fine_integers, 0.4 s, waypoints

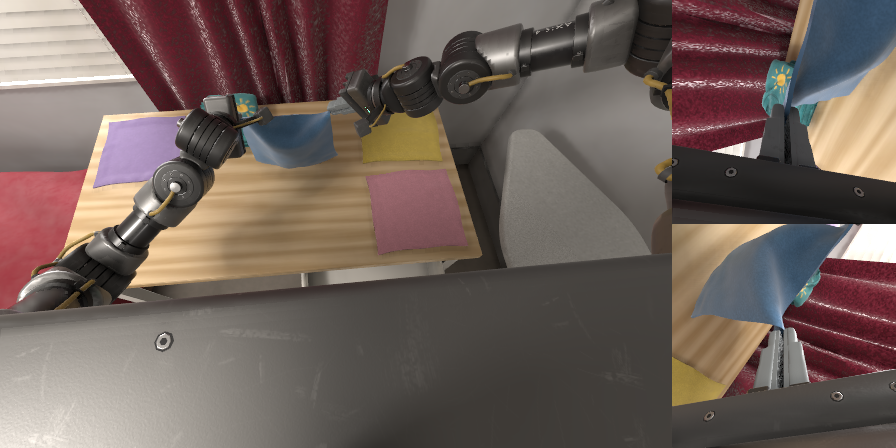R 609 -48 1121, 46 65 -61, 12 63 76, 2. L 604 170 1111, 78 0 -62, -62 -1 -78, 3. Base. Camera 110 -5 1616, 40 -4 -91, -9 -100 0
60893,-4848,112139,4286,24785,11224,242,60399,16958,111092,-16941,16741,-8164,258,0,0,0

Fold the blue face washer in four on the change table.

60815,-5002,111955,4307,24762,11237,448,60355,16944,110927,-16922,16741,-8157,174,12,-4,0
